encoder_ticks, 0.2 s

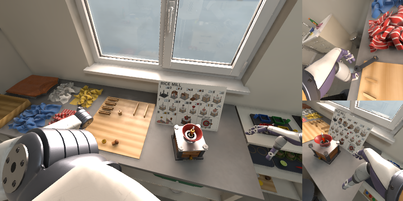R joints 54 21 -39 59 82 -78 -26, 632 -102 223, -34 26 -90, 61 79 0, 96, tips 15 -12 123, 21 106 124, 4 106 125, -13 107 122, -28 104 102. L joints -51 46 30 97 34 -98 145, 87 631 54, -1 2 -100, 92 -39 -1, 40, tips 15 -19 124, 23 -75 125, 6 -75 125, -10 -40 66, -21 -39 60. Torso joints 887. Base. Camera 110 55 753, 53 49 -69, 68 -74 0
2664,2285,1603,2718,2983,1158,1752,96,15,-12,123,21,106,124,4,106,125,-13,107,122,-28,104,102,1470,2568,2392,3157,2436,937,3695,40,15,-19,124,23,-75,125,6,-75,125,-10,-40,66,-21,-39,60,887,0,0,2048

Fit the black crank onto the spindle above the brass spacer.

2664,2285,1603,2717,2983,1158,1752,96,15,-12,123,21,106,124,4,106,125,-13,107,122,-28,104,102,1498,2562,2357,3124,2419,962,3697,40,15,-19,124,23,-76,125,6,-74,125,-10,-40,66,-21,-39,59,887,0,0,2048
